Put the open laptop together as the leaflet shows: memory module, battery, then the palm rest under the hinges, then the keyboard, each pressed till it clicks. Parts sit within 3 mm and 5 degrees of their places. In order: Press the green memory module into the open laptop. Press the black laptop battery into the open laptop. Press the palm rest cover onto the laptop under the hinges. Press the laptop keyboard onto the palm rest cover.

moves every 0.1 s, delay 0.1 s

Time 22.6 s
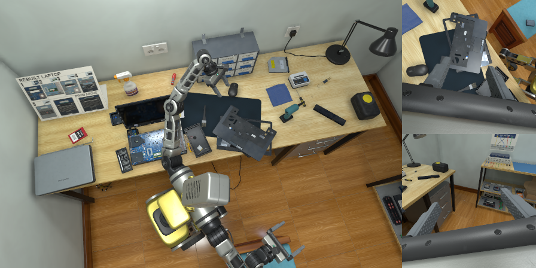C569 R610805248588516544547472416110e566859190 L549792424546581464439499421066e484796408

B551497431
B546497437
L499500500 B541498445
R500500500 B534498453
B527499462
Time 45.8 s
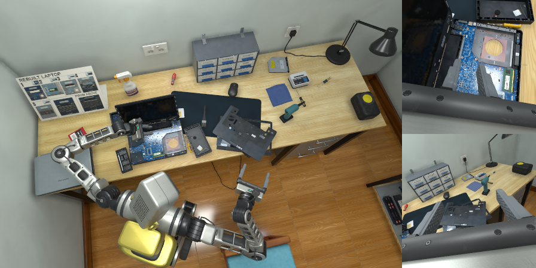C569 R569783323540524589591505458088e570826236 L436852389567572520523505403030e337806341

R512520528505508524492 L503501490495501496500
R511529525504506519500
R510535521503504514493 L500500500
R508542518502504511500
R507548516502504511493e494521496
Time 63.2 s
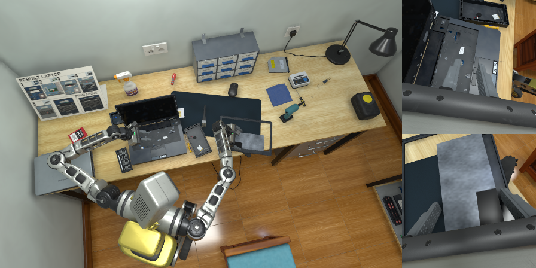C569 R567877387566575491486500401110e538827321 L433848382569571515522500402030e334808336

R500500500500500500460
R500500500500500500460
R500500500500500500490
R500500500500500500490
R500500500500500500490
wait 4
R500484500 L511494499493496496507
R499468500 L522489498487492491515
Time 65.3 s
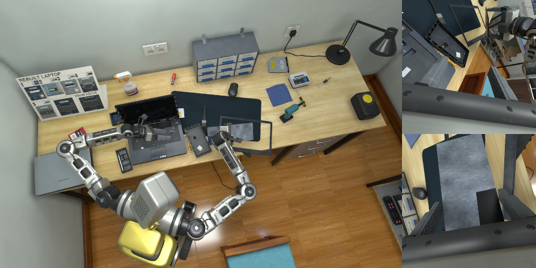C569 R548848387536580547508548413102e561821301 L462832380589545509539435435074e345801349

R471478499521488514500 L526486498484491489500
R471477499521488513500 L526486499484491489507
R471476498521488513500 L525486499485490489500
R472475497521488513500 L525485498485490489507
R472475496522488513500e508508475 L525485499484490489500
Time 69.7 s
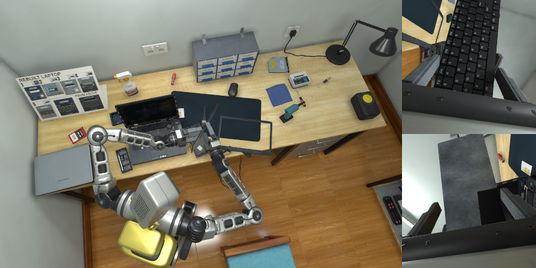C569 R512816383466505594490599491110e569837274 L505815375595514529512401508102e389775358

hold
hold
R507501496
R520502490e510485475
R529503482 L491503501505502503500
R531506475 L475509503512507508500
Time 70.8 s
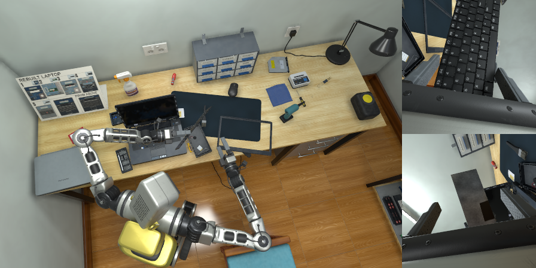C569 R532823363466505594490599491110e573819243 L487822377595526517530408474102e369782356

R506503494e499492491 L493503502504502502500
R505503493500500499500e498491492 L492502501504502502500
R505502492e498495491 L493502501503502502500
R505504492500499500500 L493503501503502502500
R505504493 L493503501504502502500
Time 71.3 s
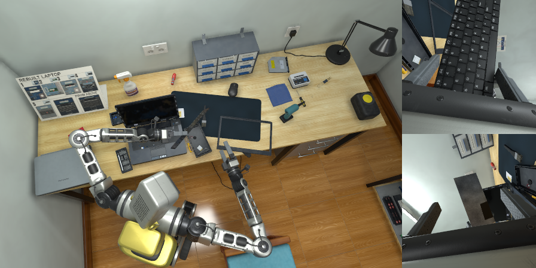C569 R535824359465505594490599492110e572816238 L483824378595529515532411467102e364785356

R506503493e497500491 L492502500504503502500
R505503493e498499492 L492503501504502502500
R505503493e497502491 L492503502504502503500e496502499
R503502495e498502494 L482508503509505506500e482518498
R502501497 L468516505515509510500e470534494
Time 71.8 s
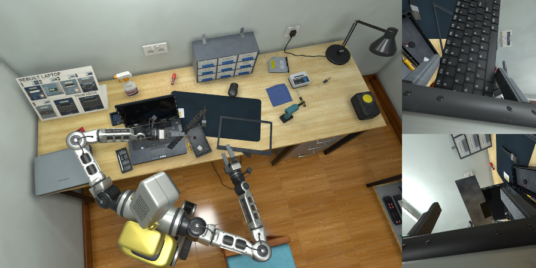C569 R538825356465504594490599492110e571815234 L479825378594532513535416459102e361788355

L457524509519511513500e466538489
R500501500499500500500 L457525508519512513500
L460527506519512512500
R500500500 L460530507519512512500
L459532508519511513500
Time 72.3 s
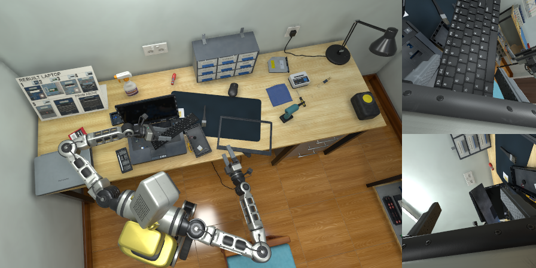C569 R538826356465505594490599491110e570816233 L456840383586551508538447424102e343806348

L459534508519511513500
L460535507520512513500
L459536508519512513500
L459536508519511513500
L460535508519511512500
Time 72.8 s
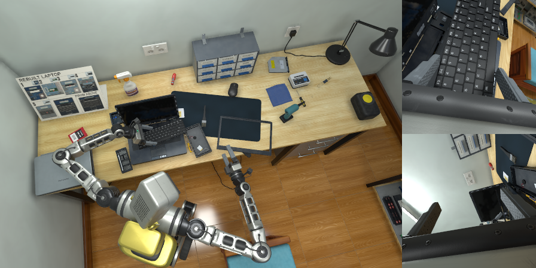C569 R538826356465505594490599491110e570816233 L436857387575565511529483406102e336811341

L473523506513508509500
L489509503
hold
hold
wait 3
L501498500
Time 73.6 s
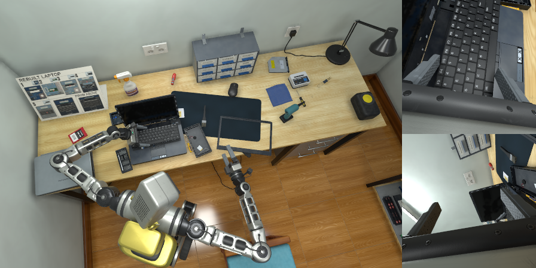C569 R538826356465505594490599491110e570816233 L427865389569571515521500402102e333814336

hold
hold
hold
L499508499
L499516498
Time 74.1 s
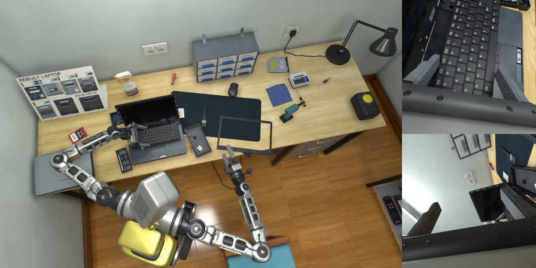C569 R538826356465505594490599491110e570816233 L427865389569571515521500402102e333814336

L499516498
L500510499
L500505500
L500502500500500500510
hold
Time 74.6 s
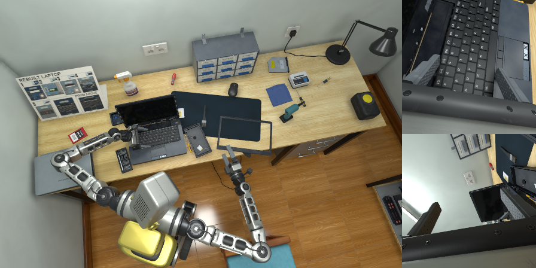C569 R538826356465505594490599491110e570816233 L427871388569571515521500402102e333815337

hold
hold
L500499500
L500494500
L502490500500500500474
L510492502e505494507
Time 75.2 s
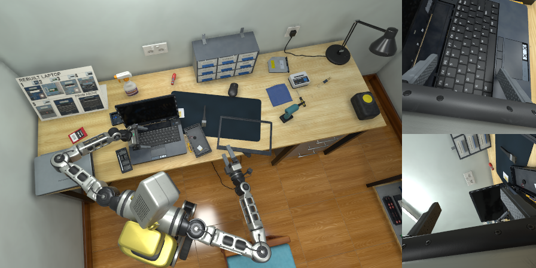C569 R538826356465505594490599491110e570816233 L427869388569571515522500402095e333814337

L519498505500500500461e512492516
L524501507
L524503506500500500494
L517505504
L509508502
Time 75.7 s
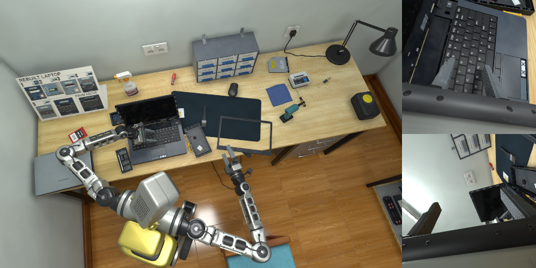C569 R538826356465505594490599491110e570816233 L438870391569571515521500402051e341812346

L503509501
L501510500
L500511500
L500515500
hold
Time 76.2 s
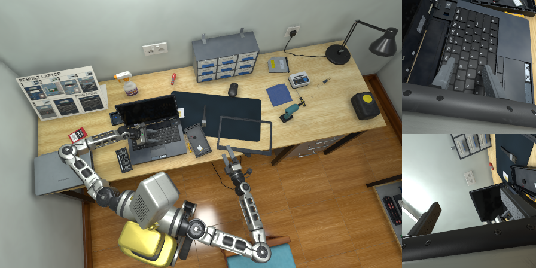C569 R538826355465505594490599491110e570816233 L439872392571569516522500402051e342812347

L497515498499500502500
hold
hold
hold
L497501498
L497487497499500503506
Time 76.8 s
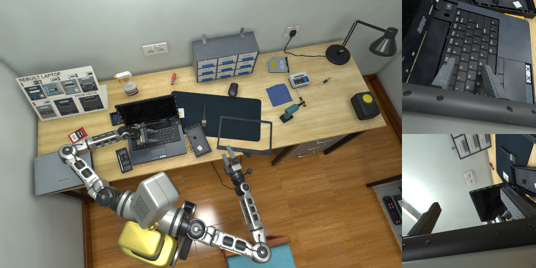C569 R538826355465505594490599491110e570816233 L439872392571568516522500402051e341813347

L497473493
L493466486501500501516
L488468477
L486470469500500500515
L484471465
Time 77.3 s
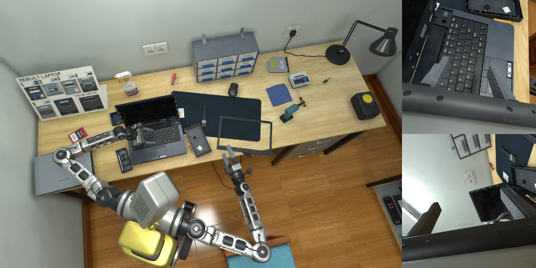C569 R538826356465505594490599491110e570816233 L436859385569570516522501402071e336811340

L484470465499501500514
L484470465
L485473467
L491484479
L497494492
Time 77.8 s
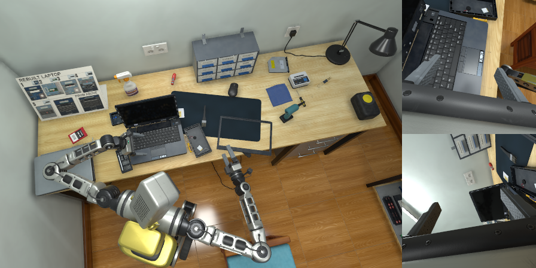C569 R538826355465505594490599491110e570816233 L427844367569570516522500402100e326815324

hold
L500500500500500500500
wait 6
L500501500
hold
hold
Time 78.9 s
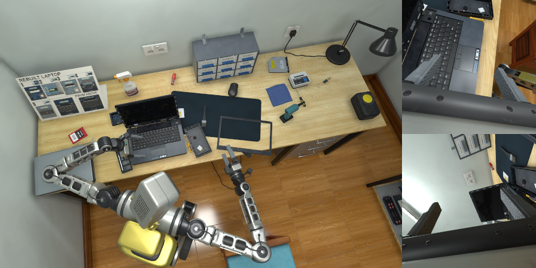C569 R538826356465505594490599491110e570816233 L426842365569570516522500402100e326816322

hold
hold
hold
hold
hold
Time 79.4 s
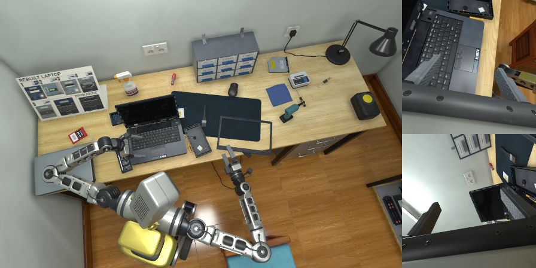C569 R538826356465505594490599491110e570816233 L426842365569570516522500402100e326816322

hold
hold
hold
hold
hold
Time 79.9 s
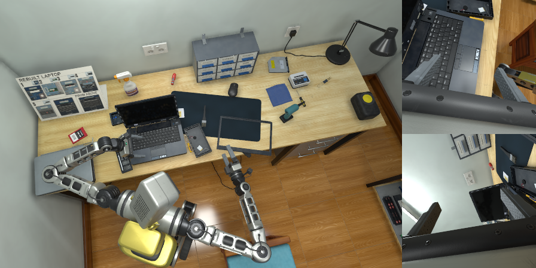C569 R538826356465505594490599491110e570816233 L426842365569570516522500402100e326816322

done
